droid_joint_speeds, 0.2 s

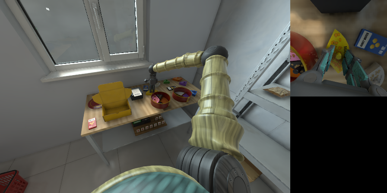R joints 130 59 23 84 -64 -63 -46, 744 -638 47, 0 0 -100, 80 -59 0, 34. Torso joints 497. Base. Camera 118 -55 638, 62 -48 -62, -62 -79 0

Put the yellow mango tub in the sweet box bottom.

[-0.01, 0.00, 0.00, 0.00, 0.01, 0.00, -0.01, 1.00, 0.001, 0.000, 0.000, 0.00]
